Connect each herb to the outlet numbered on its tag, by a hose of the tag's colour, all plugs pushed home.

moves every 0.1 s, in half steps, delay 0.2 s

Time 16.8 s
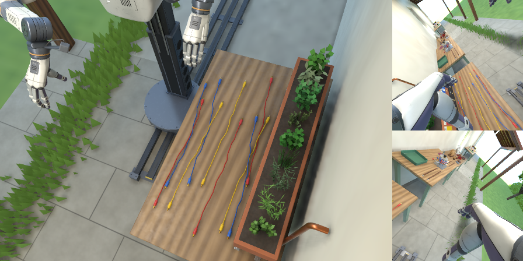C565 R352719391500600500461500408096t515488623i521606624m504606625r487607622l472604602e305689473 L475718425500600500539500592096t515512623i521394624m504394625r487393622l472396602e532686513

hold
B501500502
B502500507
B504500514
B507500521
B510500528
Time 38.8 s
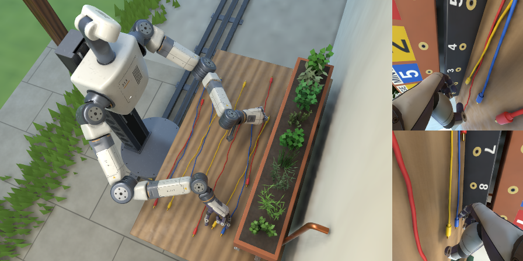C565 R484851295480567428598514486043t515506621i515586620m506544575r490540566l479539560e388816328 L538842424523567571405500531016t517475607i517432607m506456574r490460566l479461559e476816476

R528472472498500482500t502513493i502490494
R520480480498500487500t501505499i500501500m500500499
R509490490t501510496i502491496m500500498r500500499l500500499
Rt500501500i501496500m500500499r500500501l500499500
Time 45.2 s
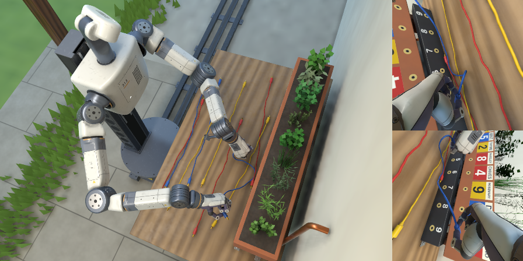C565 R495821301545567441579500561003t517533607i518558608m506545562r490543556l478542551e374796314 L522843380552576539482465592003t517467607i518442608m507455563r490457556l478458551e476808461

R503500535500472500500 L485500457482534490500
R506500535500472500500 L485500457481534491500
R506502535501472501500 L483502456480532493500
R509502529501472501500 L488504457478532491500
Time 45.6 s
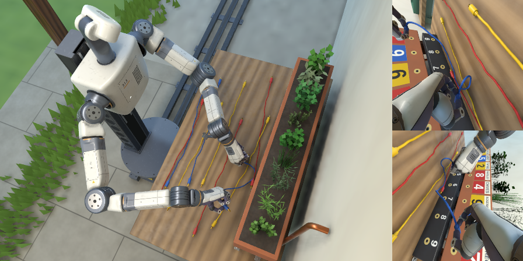C565 R496821310557567452564500577003t517533607i518558608m506545562r490543556l478542551e374796313 L518843368566574514506477597003t517467607i518442608m507455563r490457556l478458551e475811464

R514506518500472500500 L494510465477532493500
R523510504500474500500 L504520474478530494500
R529512494500478500500 L517530481477526496500
R532514491500484500500 L526532486481520497500
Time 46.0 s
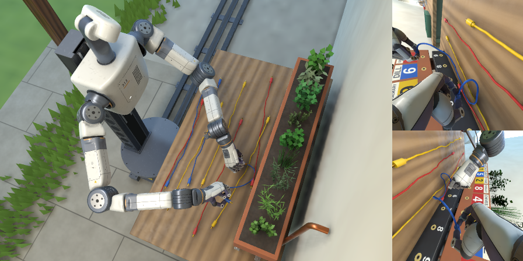C565 R498822315564567463550500587003t517533607i518558608m506545562r490543556l478542551e377797314 L516844360570571490525489596003t517467607i518442608m507455563r490457556l478458551e474814467

R526512491 L528526490489512498500
R518506495 L521512489496506499500
R507502498 L508504494t501491495i502510494m500500499r500500499
Lt501495497i501506496
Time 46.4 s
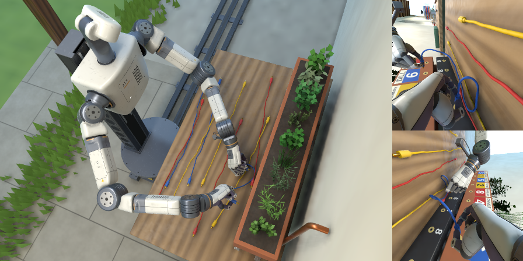C565 R505825314568567471539500592003t517533607i518558608m506545562r490543556l478542551e386799317 L521850356569567471539500592003t517467607i518442608m507455563r490457556l478458551e475814468

hold
hold
R514500494502498504500 L514500494500502500500i501506497
R526500489503496505500 L526500489
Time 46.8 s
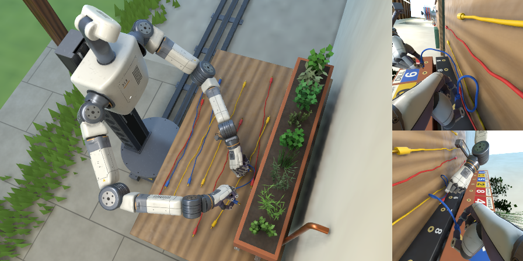C565 R506825314568567471539500592003t517533607i518558608m506545562r490543556l478542551e386799317 L522850355568567471539500592003t518467606i518442608m507455562r490457556l478458551e475814468

R530500487503498505500 L530500487500502500500
R523502489502500504500 L523504489500502500500i501507497
R514500494 L514500494
R507500498 L507500498t500494497i501507496
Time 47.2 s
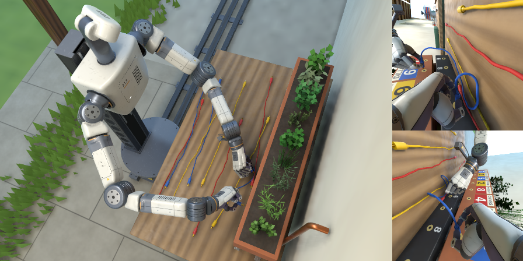C565 R510825312567570473538499593003t517533607i518558608m506545562r490543556l478542551e392798319 L526850353568567470540500592003t518467606i518442608m507455562r490457556l478458551e475811465

R504500498 L504498498
R504500498 L504500498
Lt501493497i502508496
Li502509495
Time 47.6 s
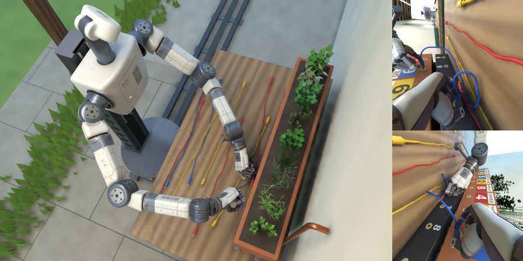C565 R512825311566570473538499593003t517533607i518558608m506545562r490543556l478542551e395798320 L528850352568567469541500591003t518467606i518442608m507455562r490457556l478458551e475809463

Lt501491496i502510495
Lt501490495i502511494
Lt501489494i502512493
R505502497
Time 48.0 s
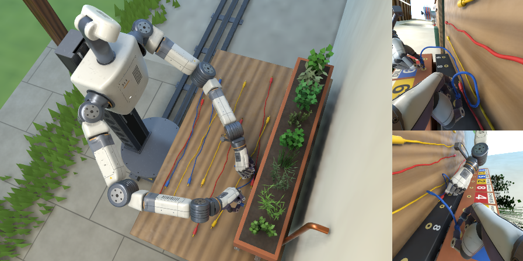C565 R512825311566570473538499593003t518533607i518558608m506545562r490543556l478542551e395798320 L528850352568566469541500591003t518467606i519443608m507455562r490457556l478458551e475809463

R507502495
hold
hold
hold
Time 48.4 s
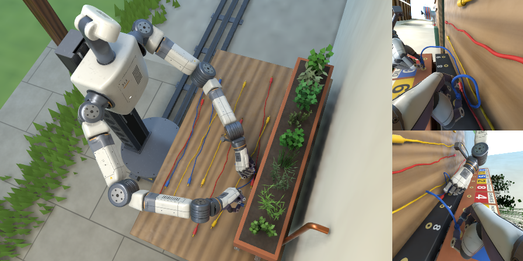C565 R512825311566570473538499593003t518533606i518558608m506545562r490543556l478542551e396798320 L528850352568566469541500591002t517466606i523443608m507455562r490457556l478458551e475809463

L493500502
L486500506
L484500509
L485502508
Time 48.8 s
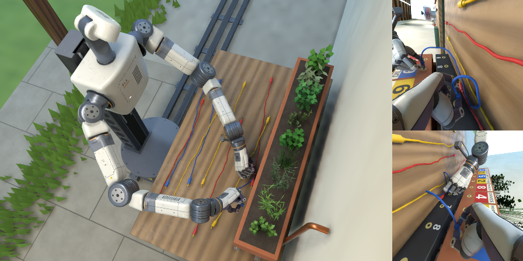C565 R512825311566570473538499593003t518533606i518558608m506545562r490543556l478542551e396798320 L527850352568567469541500591002t517466606i523443608m507455562r490457556l478458551e476810463

L490502505t503489495
hold
hold
hold
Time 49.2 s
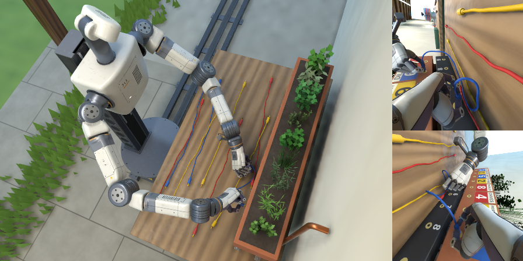C565 R512825311566570473538499593003t518533606i518558608m506545562r490543556l478542551e396798320 L524850354568566469541500591002t517466606i523443608m507455562r490457556l478458551e476812466

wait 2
L501502499
hold
L501502499
Lt504489495i498512492
L501502499
Rt500515491i503487492m500500501
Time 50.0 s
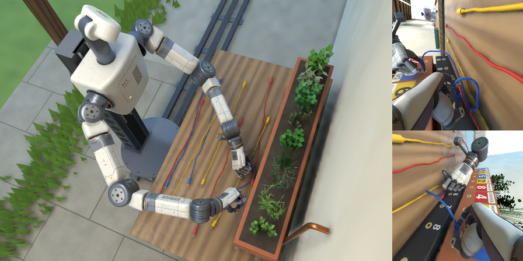C565 R512825311566570473538499593003t518533606i518558608m506545562r490543556l478542551e396798320 L525850354568567469541500591002t518466606i523443608m507455562r490457556l478458551e475812466

Rt502523485i505479486r500500501l500500501
Rt503527480i506475481 Lt503489494i497513491
Rr500501500
Rt502528479i506474480l500500499 Li498512492
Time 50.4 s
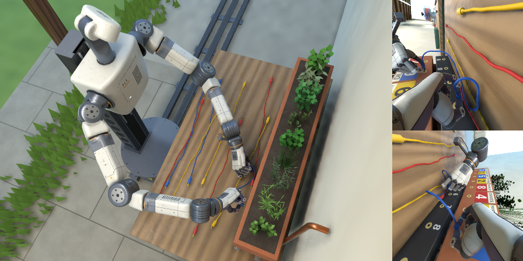C565 R512825311566570473538499593003t519534606i518558608m506545563r490542557l478542552e396798320 L525850354568566469541500591002t519466607i523443608m507455562r490457556l478458551e475812466

R507500495m500500499 Li502511494
R510500495
R511500494
R512502492
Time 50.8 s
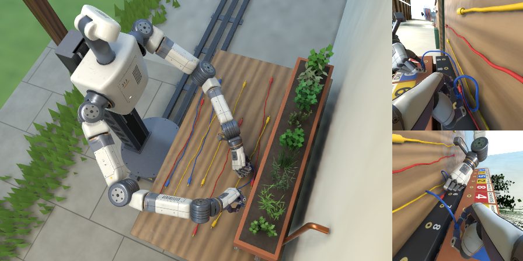C565 R512825311566570474538499593002t519534607i519558608m506545563r490543556l478542551e397798320 L524850354568566469541500591003t521467607i520443608m507455562r490457556l478458551e475812466

R512502492500500500500
hold
R508500497
hold
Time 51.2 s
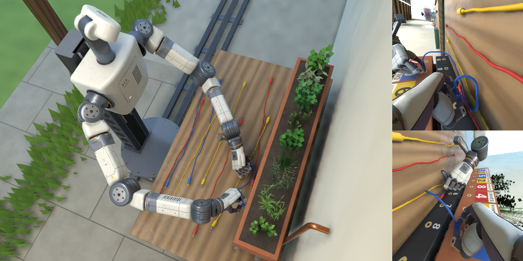C565 R513825311566570474537500593002t519535607i519558608m506545562r490543556l478542551e397798321 L524850354568566469541500591003t521467607i520443608m507455562r490457556l478458551e475812466

Rt502526480i506474481r500500499
R505500497t501522484i505477485
R501500499t500519487i504480488e496494496
Rt500517488i504482489
Rt500516490i504483490
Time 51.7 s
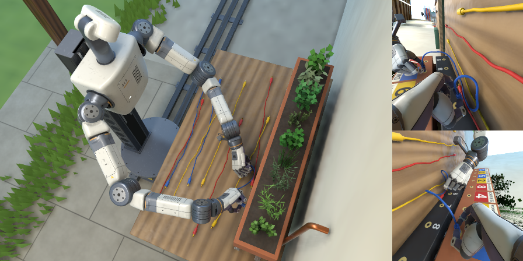C565 R513825311566570474537500593002t518534607i518558609m506545562r490543556l478542551e397797320 L525850354568566469541500591003t521467607i520443608m507455562r490457556l478458551e475812466

Rt499515490i503484490
Rt499514491i503485491
hold
Rt500513492i502486492
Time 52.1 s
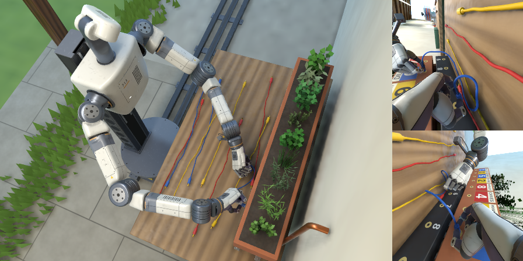C565 R513825311566570474538500593002t518534607i519558609m506545562r490543556l478542550e397797320 L525850354568567469541500591003t521467607i520443608m507455562r490457556l478458551e475812466

Ri501487492
Rt501512493 L501500499499502499500t500489494i501511493
L503498497495504490500
L505496497490508481500
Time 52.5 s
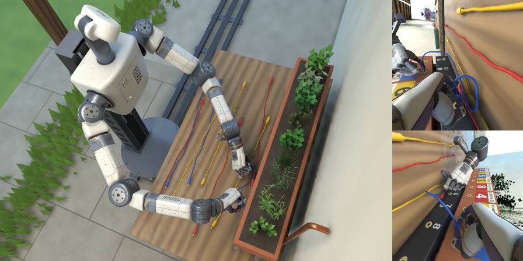C565 R513825310566570473538500593002t517534606i523557609m506545562r490543556l478542550e397797320 L525850353568566469541500591003t521467607i520443608m507455562r490457556l478458551e475812466

Ri496490494 L508496497486512474500
Rt502512494 L511494497486512471500
L510496495490508481500
Ri499488493 L511500494495504490500
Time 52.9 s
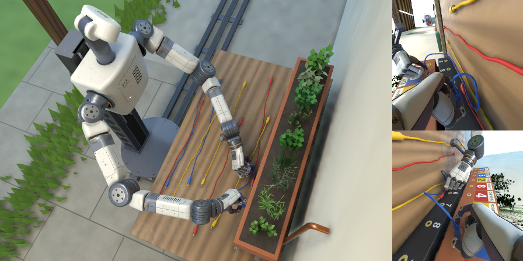C565 R513825310566570473538500593002t516534606i522557609m506545562r490543556l478542550e397797320 L526848352575551459548500588003t520467607i519443608m507455562r490457556l478458551e475814469

L511500497498502496500
L507500498
R503500500 L506500500
L507502498
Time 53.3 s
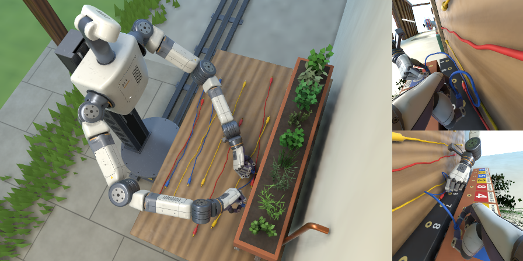C565 R513825311566570473538500593002t516534606i520558609m506545562r490543556l478542550e397797320 L528848351577547456550500587003t520467607i519443608m507455562r490457556l478458551e476812469

hold
hold
L504500498t499489495
hold
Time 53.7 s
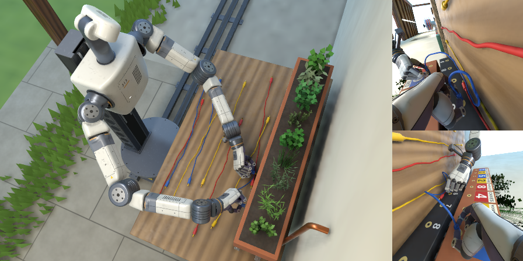C565 R513825311566570473538500593002t516534606i520558609m506545562r490543556l478542550e397797320 L528848351577547456550500587002t520466606i519443608m507455562r490457556l478458551e476812468

hold
L506502500
Rt503512493i501488492 L508502500
hold
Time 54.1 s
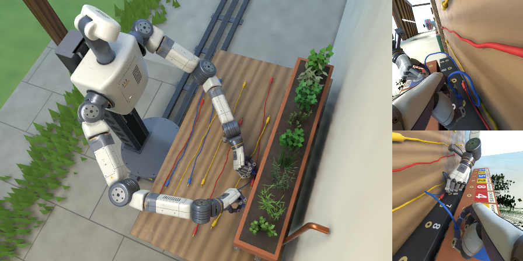C565 R513825311566570473538500593002t516534606i520558609m506545562r490543556l478542550e397797320 L528848351577547456550500587002t520466606i519443608m507455562r490457556l478458551e476812468

L508502500
L506502500
hold
hold
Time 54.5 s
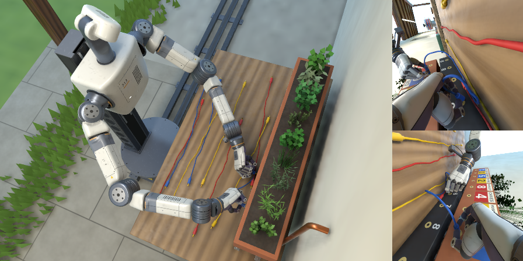C565 R513825311566570474537500593003t518534607i518558609m506545562r490543556l478542550e397797320 L529848351577547456550500587002t518466606i519443608m507455562r490457556l478458551e477811468

Lt501488494i502511494
L499502499t500490495i501509495
L490502502t500495497i500506497m500499500
L481502507
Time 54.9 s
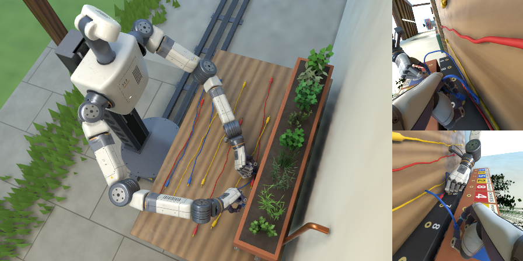C565 R513825311566570474537500593003t518534607i518558608m506545562r490543556l478542550e397797320 L529848352577547456550500587002t518466607i520444608m507455562r490457556l478458551e477811468

L478500510t500498499i500502500
L481500510t500496499i500503500
L489500506t499499503i499500503m500502512r500503511l501503509
Lt500498502i500500502
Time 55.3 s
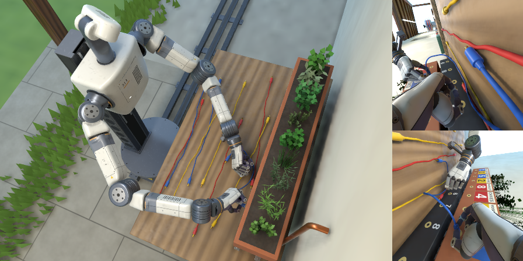C565 R513825311566570474537500593003t518534607i518558608m506545562r490543556l478542550e397797320 L526848353577547456550500587000t518461604i520449605m507454562r490457556l478458551e475814470

Lt500497501r500501508
Lt500498499i500502499
Lt500498498i500503498m500500498r500499498l500499499
Lm500500497r500500497l500500498
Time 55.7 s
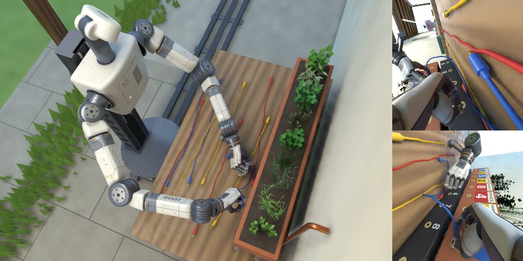C565 R513825311566570474537500593003t518534607i518558608m506545562r490543556l478542550e397797320 L525848354577547456550500587000t517460607i519448608m507457574r490460566l479461559e475816472

R500500500 Lm500500497r500500497l500500497
Lm500500497r500500497l500500498
Rt501507496i501493496 Ll500499498
Rt500501500i500499500 Lm500500498r500499498
Rt500498500i500502500
Rt500496500i500504500
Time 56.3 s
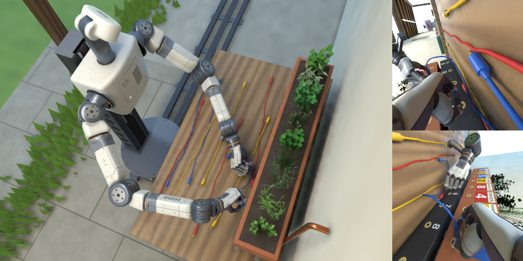C565 R513825311566570474538500593003t518534607i518558608m506545562r490543556l478542550e397797320 L525848354577547456550500587000t517460606i519449607m507456569r490459561l478460556e475816472

Rt499491499i499511499m500499502r500499502l500499501
Ri499510499m500499506r500498504l500499503
Rt500496500m500500507r500497505l501498506
Ri500502500m500500506r500498506l501500504
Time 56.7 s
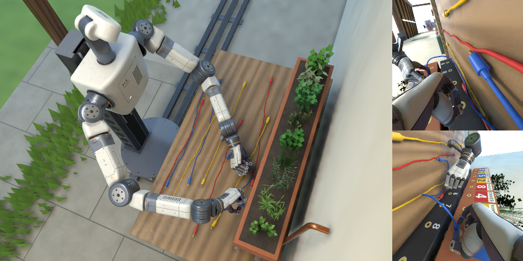C565 R513825311566570473538500593015t517525606i518567608m506544565r490542557l478541552e397797320 L525848353577547456550500587000t517460606i519449607m507456569r490459561l478460555e475816472

Rt500501500m500500506r500500504l501500502
Ri500499500r500500504l500500502 Lt500499499
Rm500500503r500500502
Rr500500502
